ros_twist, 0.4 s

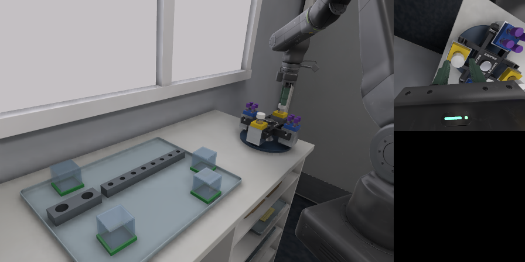R 608 -186 975, 0 0 -100, -81 59 0, 39. Base. Camera -130 561 1264, 81 -41 -42, -41 -91 8

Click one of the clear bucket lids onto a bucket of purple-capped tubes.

twist: {linear: {x: -0.051, y: 0.143, z: 0.053}, angular: {x: 0.01, y: 0.00, z: -0.09}}
gripper: {position: 0.067}
cmd_vel: {linear: {x: 0.000, y: 0.000}, angular: {z: 0.000}}
